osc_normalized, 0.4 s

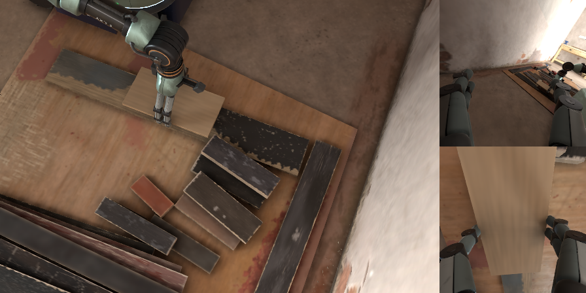R 324 -337 76, 2 -4 -100, 1 -100 4, 107, tips 0 -62 147, 12 62 148, -12 62 148. L 408 271 277, 59 -81 -7, -75 -57 32, 126, tips 0 75 145, 12 -74 147, -12 -74 147. Camera 584 -749 1085, -10 32 -94, 92 39 3

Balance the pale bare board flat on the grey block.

[0.012, -0.003, -0.048, 0.005, 0.011, 0.000, -0.48, 0.000, 0.000, 0.000, 0.000, 0.000, 0.000, 0.000, 0.000, 0.000, 0.000, 0.000, 0.000, 0.000, 0.000, 0.000, -1.00, 0.000, 0.000, 0.000, 0.000, 0.000, 0.000, 0.000, 0.000, 0.000]
